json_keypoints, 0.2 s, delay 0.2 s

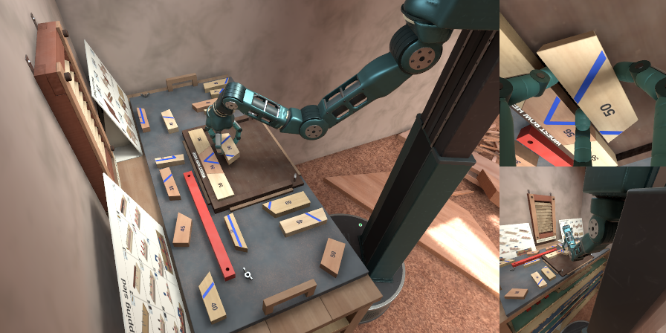R 610 -15 84, -3 0 -100, -83 55 3, 60, tips 0 -35 152, 38 22 153, -30 18 151. Base. Camera 459 846 872, 4 -69 -72, -100 -7 1
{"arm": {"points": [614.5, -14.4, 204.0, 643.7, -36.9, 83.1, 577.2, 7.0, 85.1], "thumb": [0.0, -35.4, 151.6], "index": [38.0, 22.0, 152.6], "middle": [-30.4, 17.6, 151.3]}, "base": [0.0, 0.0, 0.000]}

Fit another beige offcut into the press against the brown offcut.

{"arm": {"points": [614.1, -14.5, 181.8, 637.0, -33.0, 61.1, 582.9, 2.8, 62.8], "thumb": [0.0, -29.0, 149.9], "index": [22.1, 12.4, 148.6], "middle": [-22.3, 12.2, 148.7]}}
